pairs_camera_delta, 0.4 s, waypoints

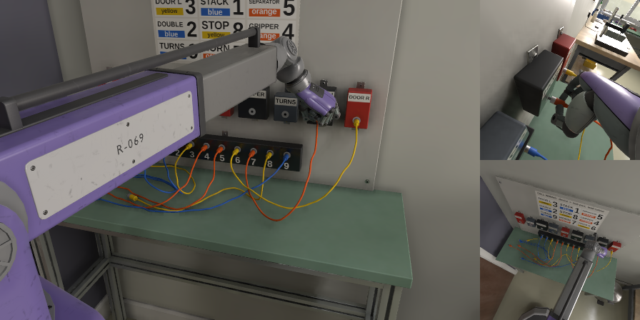R 207 -96 1034, 3 69 72, 96 19 -22, 0, tips 17 36 104, 19 59 103, 7 33 70, -8 29 64, -17 31 56. Base. Camera 1367, -1 -91 -42

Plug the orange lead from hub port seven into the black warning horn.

position x=+0 y=+0 z=+1 thumb thumb_x=+2 thumb_y=+14 thumb_z=-8 index index_x=+3 index_y=-15 index_z=-10 middle middle_x=+0 middle_y=+0 middle_z=+1 ring ring_x=-1 ring_y=+0 ring_z=-1 little little_x=+1 little_y=+0 little_z=+1 | base forward=+0 left=+0 turn_left=+0.0
